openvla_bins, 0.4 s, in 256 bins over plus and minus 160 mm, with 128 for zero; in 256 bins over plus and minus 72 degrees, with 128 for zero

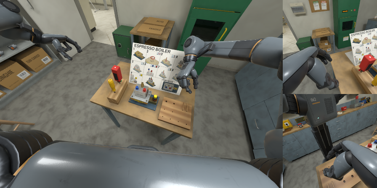R 259 -27 484, 43 88 22, -86 47 -20, 17, tips 16 23 123, 26 69 125, 6 44 75, -13 40 67. L -383 -231 539, 48 60 64, -30 79 -53, 61, tips 17 -8 124, 27 -85 125, 6 -86 124, -13 -40 67. Base. Head 5 56. Camera 1432, 0 -56 -83

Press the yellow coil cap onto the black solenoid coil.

149 124 116 126 156 172 45 128 128 128 128 128 128 128 128 128 128 128 128 128 128 128 128 128 128 162 128 128 128 128 128 128 128 128 128 128 128 128 128 128 128 128 128
